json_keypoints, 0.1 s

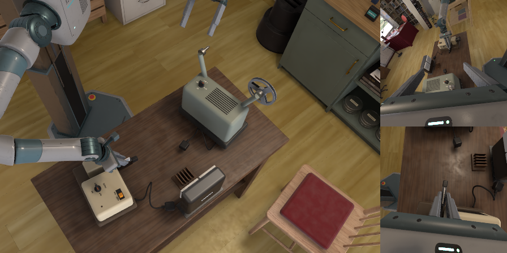R 446 -462 110, 28 31 -91, 71 -70 -2, 14. L 615 -2 467, -15 -79 -60, -85 41 -33, 128. Camera 756 -965 1429, -6 49 -87, 97 24 7
{"right": {"points": [412.3, -499.3, 218.6, 434.0, -449.8, 110.1, 458.2, -473.8, 109.4]}, "left": {"points": [632.9, 92.2, 538.9, 552.4, 28.6, 442.1, 677.8, -32.7, 491.3]}}

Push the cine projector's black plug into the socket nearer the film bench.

{"right": {"points": [415.7, -500.0, 243.6, 437.5, -449.3, 135.7, 462.2, -472.7, 135.1]}, "left": {"points": [632.5, 92.4, 538.9, 552.1, 28.8, 442.2, 677.4, -32.6, 491.5]}}
